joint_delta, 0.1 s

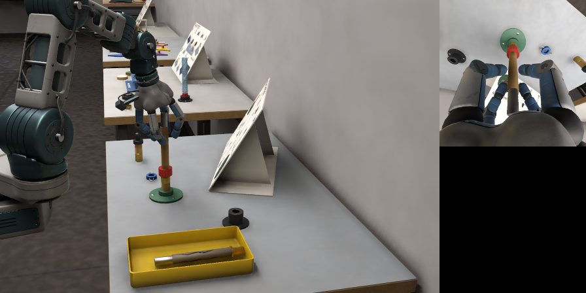R joints 56 -97 14 107 10 44 -25, 500 108 193, 26 6 -96, 49 85 19, 39, tips 0 -29 157, 29 0 157, 0 30 157, -29 0 157. Torso joints 546. Base. Camera 107 -1155 642, 38 86 -35, 91 -40 1

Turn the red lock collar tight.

R539427477590538353511530t500483500i517500500m500516500r483500500 B500500500
